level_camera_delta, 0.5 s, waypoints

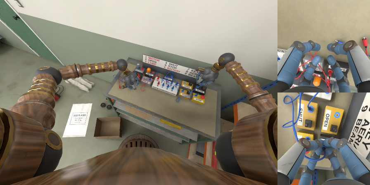R 550 737 530, -8 99 7, 84 3 54, 7, tips 0 -12 179, 12 0 179, 0 15 180, -14 0 180. L -49 789 526, 26 97 1, -89 24 -40, 34, tips 0 26 179, 26 0 179, 0 -27 179, -27 0 179. Base. Head 0 60. Camera 919, 0 87 50, 100 0 0

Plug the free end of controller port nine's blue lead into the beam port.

R553555523501523483493t500522486i467501476m499465475r535501475 L358526548491440528501i500500500m500500500r500500499 B500500500 E501500
